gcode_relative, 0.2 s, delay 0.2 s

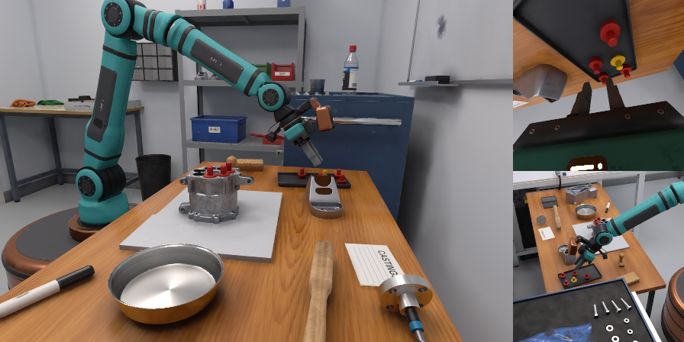R 869 -132 73, 59 -10 -80, 16 99 0, 27. Camera 834 -1044 287, -15 95 -27, 99 16 1

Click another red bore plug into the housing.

G91 G1 X1.8 Y-0.6 Z-4.9
